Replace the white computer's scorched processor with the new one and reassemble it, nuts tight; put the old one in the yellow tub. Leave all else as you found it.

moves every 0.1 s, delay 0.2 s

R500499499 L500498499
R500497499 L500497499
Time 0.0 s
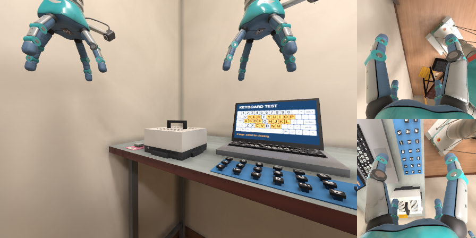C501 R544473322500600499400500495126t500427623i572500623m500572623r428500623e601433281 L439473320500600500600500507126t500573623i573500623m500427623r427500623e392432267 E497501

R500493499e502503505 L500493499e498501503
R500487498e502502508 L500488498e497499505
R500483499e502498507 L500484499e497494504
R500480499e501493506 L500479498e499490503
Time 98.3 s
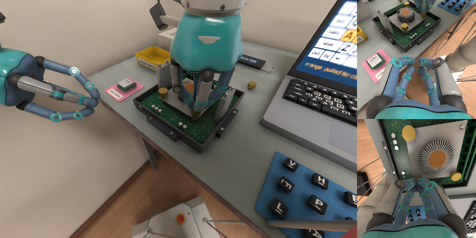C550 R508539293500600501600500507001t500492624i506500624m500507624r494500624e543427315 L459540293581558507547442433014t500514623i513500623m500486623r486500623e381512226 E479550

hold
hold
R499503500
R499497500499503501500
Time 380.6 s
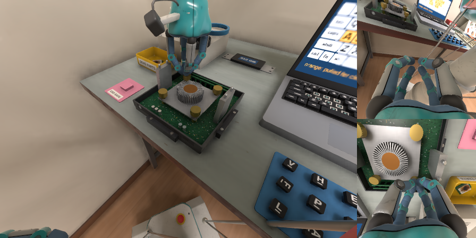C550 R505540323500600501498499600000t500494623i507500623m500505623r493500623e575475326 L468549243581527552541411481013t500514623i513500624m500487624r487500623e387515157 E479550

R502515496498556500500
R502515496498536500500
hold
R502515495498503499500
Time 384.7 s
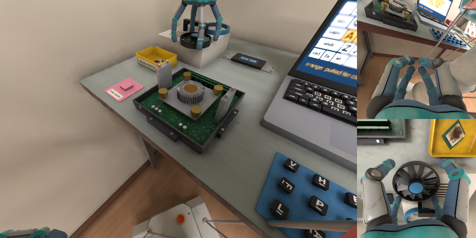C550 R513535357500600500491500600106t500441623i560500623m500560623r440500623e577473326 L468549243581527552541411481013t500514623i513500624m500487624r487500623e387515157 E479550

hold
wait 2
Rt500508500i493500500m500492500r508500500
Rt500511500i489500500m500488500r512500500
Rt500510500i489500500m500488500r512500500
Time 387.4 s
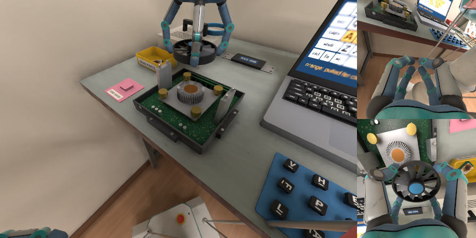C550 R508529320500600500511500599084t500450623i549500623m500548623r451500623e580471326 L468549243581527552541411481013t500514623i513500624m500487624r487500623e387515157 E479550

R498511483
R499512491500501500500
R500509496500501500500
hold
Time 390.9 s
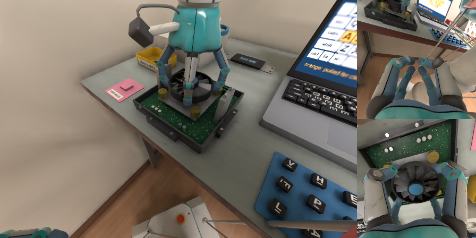C550 R506540308500600500517500599083t500451623i548500623m500547622r452500623e575480325 L468549243581527552541411481013t500514623i513500624m500487624r487500623e387515157 E479550

R500496500e500495501
R500496500
hold
hold
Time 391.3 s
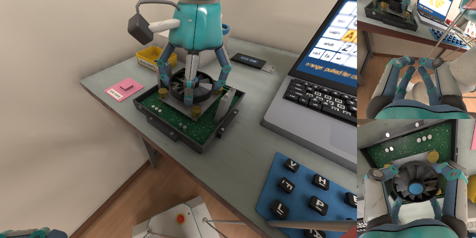C550 R507540307500600500517500598083t500451623i548500623m500547623r452500623e576478325 L468549243581527552541411481013t500514623i513500624m500487624r487500623e387515157 E479550

R500496500t500522497i466500492m500466492r535500492
R500495500t500499500i500500501m500500501r500500501
Rt500499500i501500500m500501500r499500500
Rt500498500i502500500m500502500r498500500
Rt500497500i503500500m500503500r498500500
Rt500493500i507500500m500508500r494500500
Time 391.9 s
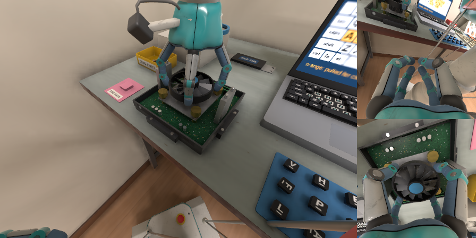C550 R507539307500600500517500598087t500449623i550500623m500549623r449500623e576478325 L468549243581527552541411481013t500514623i513500624m500487624r487500623e387515157 E479550

R500498500t500488500i512500500m500513500r487500500
R500496500t500492500m500510500r490500500
R501491500i506500500
R501487500
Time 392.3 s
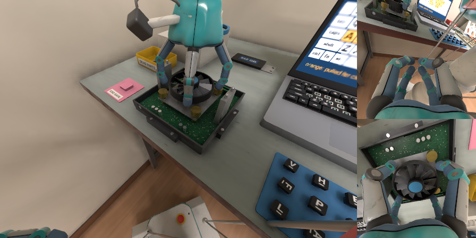C550 R506538308500600500517500598102t500441623i557500623m500557624r443500624e576478325 L468549243581527552541411481013t500514623i513500624m500487624r487500623e387515157 E479550

R502482504500499500500
R504479511500498500500
R507480520500498500500
R511484529500498500500
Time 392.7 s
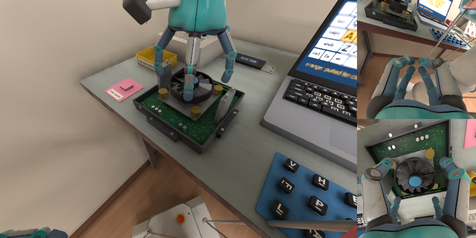C550 R507533308500600500517500599111t500437623i563500623m500562623r437500623e576475326 L468549243581527552541411481013t500514623i513500624m500487624r487500623e387515157 E479550

R513489538500497500500
R515493544500496500500
R516496547500495500500
R516497548501495500500
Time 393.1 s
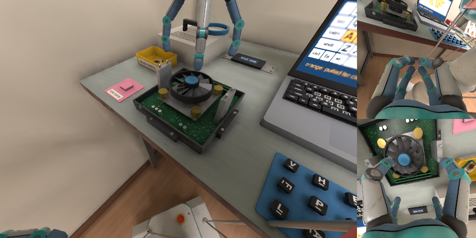C550 R511527321500600500513500599111t500437623i563500623m500562623r437500623e583469325 L468549243581527552541411481013t500514623i513500624m500487624r487500623e387515157 E479550

R516497547501495500500
R516496547501495500500
R516496548500494500500
R516496548500494500500
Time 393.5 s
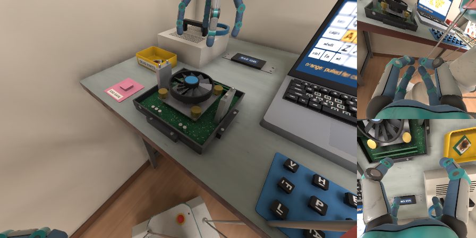C550 R518525342500600500506500600111t500437623i563500623m500562623r437500623e588468324 L468549243581527552541411481013t500514623i513500624m500487624r487500623e387515157 E479550

R516496547501495500500e493496502
R515497546501496499500e489496502
R514498543501496499500
R513499539501496500500
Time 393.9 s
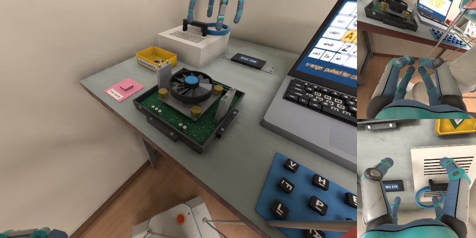C550 R526524363499600500498500600111t500437623i563500623m500562623r437500623e586467324 L468549243581527552541411481013t500514623i513500624m500487624r487500623e387515157 E479550

R511501533
R509504526501498500500
R507508518
R504509511
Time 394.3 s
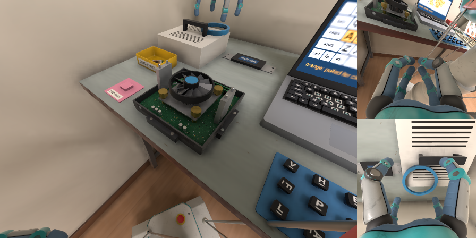C550 R532525382500600500493500600111t500437623i563500623m500562623r437500623e577468326 L468549243581527552541411481013t500514623i513500624m500487624r487500623e387515157 E479550

R502506504
hold
hold
hold
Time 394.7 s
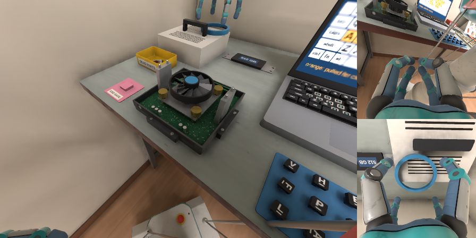C550 R533528386500600500492500600111t500437623i563500623m500562623r437500623e574469326 L468549243581527552541411481013t500514623i513500624m500487624r487500623e387515157 E479550

hold
R500502499500506500500
R499505499500512500500
R499506498499514500500
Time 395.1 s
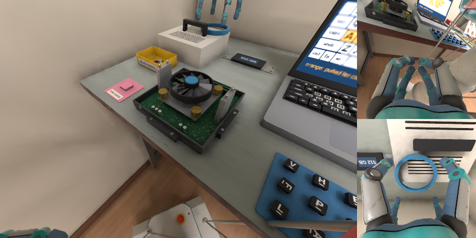C550 R533528386500600501493499600111t500437623i563500623m500562623r437500623e575469326 L468549243581527552541411481013t500514623i513500624m500487624r487500623e387515157 E479550

R500506498499513500500
R500508499500510500500
R500509499501507500500
R500509499500504500500
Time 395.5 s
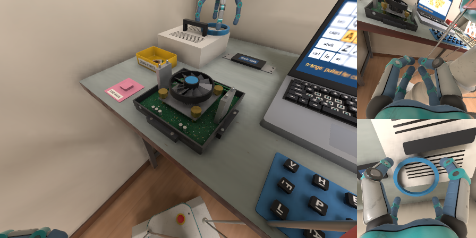C550 R533532385500600500514500599111t500437623i563500623m500562623r437500623e574472326 L468549243581527552541411481013t500514623i513500624m500487624r487500623e387515157 E479550

R500507499
hold
R500500499
hold
